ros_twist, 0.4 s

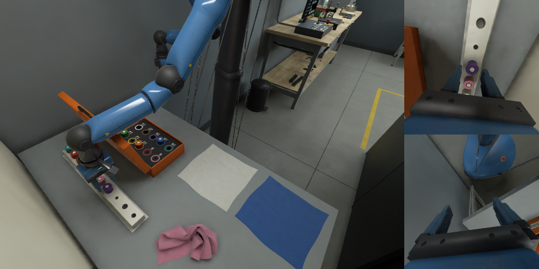R 190 -211 132, 0 0 -100, 0 100 0, 94. L 600 380 81, 0 0 -100, 90 43 0, 45. Base. Camera 474 871 701, -33 -64 -69, -90 43 4

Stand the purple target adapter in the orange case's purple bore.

right_twist: {linear: {x: 0.000, y: 0.000, z: 0.000}, angular: {x: 0.00, y: 0.00, z: 0.00}}
right_gripper: {position: 0.094}
left_twist: {linear: {x: 0.002, y: 0.000, z: -0.017}, angular: {x: 0.00, y: 0.00, z: 0.00}}
left_gripper: {position: 0.045}
cmd_vel: {linear: {x: 0.000, y: 0.000}, angular: {z: 0.000}}
